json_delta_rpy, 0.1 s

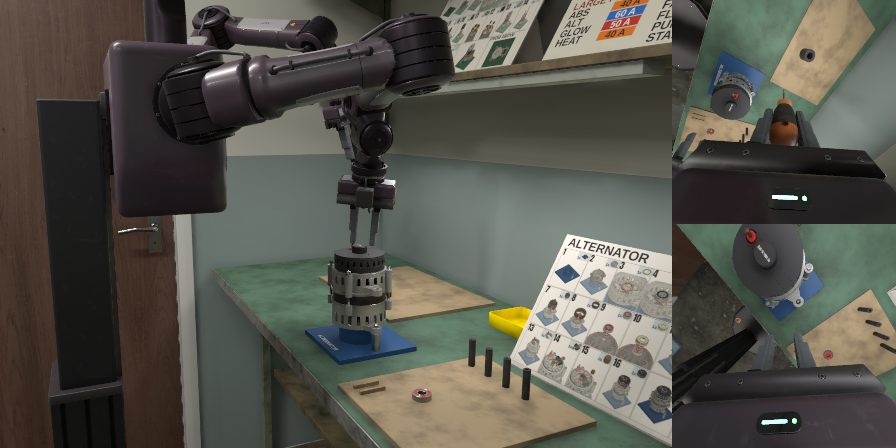R 415 -52 271, 1 19 -98, 83 -55 -9, 28. L 514 194 432, 28 3 -96, 85 45 26, 32. Base. Camera -87 -1055 494, 40 90 -17, 91 -40 0

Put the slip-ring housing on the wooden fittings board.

{"right": {"position": {"x": -1.5, "y": 15.1, "z": -7.5}, "rotation": {"roll": -2.3, "pitch": 0.0, "yaw": -2.8}}, "left": {"position": {"x": 0.0, "y": 22.8, "z": 0.0}, "rotation": {"roll": 3.8, "pitch": -4.5, "yaw": -8.3}, "grip": 0.21}}
